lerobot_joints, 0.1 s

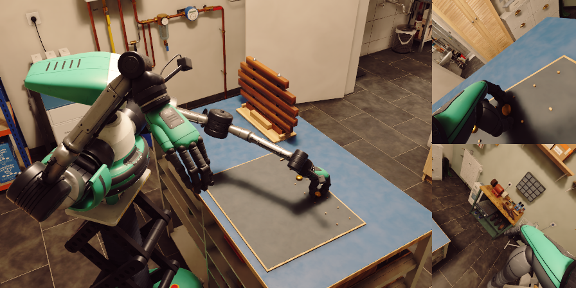R joints 151 50 -96 80 -92 113 -130, 431 -321 594, 0 0 -100, 88 -48 0, 96, tips 15 -12 123, 21 106 124, 4 106 125, -13 107 122, -28 104 102. L joints 69 25 -68 48 29 -72 79, 680 300 28, 2 0 -100, -65 -76 -1, 34, tips 15 -22 124, 23 -71 125, 6 -72 125, -10 -40 66, -21 -39 59. Torso joints 310. Base. Camera 691 -889 1096, -27 77 -58, 95 30 -5
{"right_j1.pos": 151.1, "right_j2.pos": 49.7, "right_j3.pos": -96.2, "right_j4.pos": 80.2, "right_j5.pos": -91.9, "right_j6.pos": 112.8, "right_j7.pos": -129.9, "right_grip.pos": 100, "right_thumb_x.pos": 15.0, "right_thumb_y.pos": -12.0, "right_thumb_z.pos": 123.1, "right_index_x.pos": 21.1, "right_index_y.pos": 105.6, "right_index_z.pos": 124.2, "right_middle_x.pos": 4.0, "right_middle_y.pos": 106.3, "right_middle_z.pos": 125.3, "right_ring_x.pos": -12.5, "right_ring_y.pos": 106.7, "right_ring_z.pos": 121.6, "right_little_x.pos": -28.1, "right_little_y.pos": 104.4, "right_little_z.pos": 102.2, "left_j1.pos": 68.7, "left_j2.pos": 24.5, "left_j3.pos": -67.6, "left_j4.pos": 47.6, "left_j5.pos": 29.2, "left_j6.pos": -71.6, "left_j7.pos": 78.6, "left_grip.pos": 36, "left_thumb_x.pos": 15.3, "left_thumb_y.pos": -22.0, "left_thumb_z.pos": 124.0, "left_index_x.pos": 23.3, "left_index_y.pos": -71.2, "left_index_z.pos": 125.1, "left_middle_x.pos": 6.1, "left_middle_y.pos": -71.6, "left_middle_z.pos": 124.9, "left_ring_x.pos": -9.9, "left_ring_y.pos": -40.3, "left_ring_z.pos": 66.0, "left_little_x.pos": -21.1, "left_little_y.pos": -39.1, "left_little_z.pos": 59.4, "t1.pos": 309.7, "forward.pos": 0.0, "left.pos": 0.0, "turn_left.pos": 0.0}

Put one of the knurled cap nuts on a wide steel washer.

{"right_j1.pos": 151.0, "right_j2.pos": 49.7, "right_j3.pos": -96.2, "right_j4.pos": 80.2, "right_j5.pos": -91.9, "right_j6.pos": 112.8, "right_j7.pos": -129.9, "right_grip.pos": 100, "right_thumb_x.pos": 14.9, "right_thumb_y.pos": -12.0, "right_thumb_z.pos": 123.1, "right_index_x.pos": 21.1, "right_index_y.pos": 105.6, "right_index_z.pos": 124.2, "right_middle_x.pos": 3.9, "right_middle_y.pos": 106.3, "right_middle_z.pos": 125.3, "right_ring_x.pos": -12.6, "right_ring_y.pos": 106.7, "right_ring_z.pos": 121.6, "right_little_x.pos": -28.2, "right_little_y.pos": 104.3, "right_little_z.pos": 102.2, "left_j1.pos": 68.5, "left_j2.pos": 24.2, "left_j3.pos": -67.7, "left_j4.pos": 47.1, "left_j5.pos": 29.0, "left_j6.pos": -71.2, "left_j7.pos": 78.8, "left_grip.pos": 36, "left_thumb_x.pos": 15.4, "left_thumb_y.pos": -21.7, "left_thumb_z.pos": 124.0, "left_index_x.pos": 23.3, "left_index_y.pos": -71.4, "left_index_z.pos": 125.2, "left_middle_x.pos": 6.6, "left_middle_y.pos": -71.9, "left_middle_z.pos": 125.0, "left_ring_x.pos": -10.0, "left_ring_y.pos": -40.2, "left_ring_z.pos": 66.4, "left_little_x.pos": -20.8, "left_little_y.pos": -39.1, "left_little_z.pos": 59.5, "t1.pos": 309.7, "forward.pos": 0.1, "left.pos": 0.0, "turn_left.pos": 0.0}
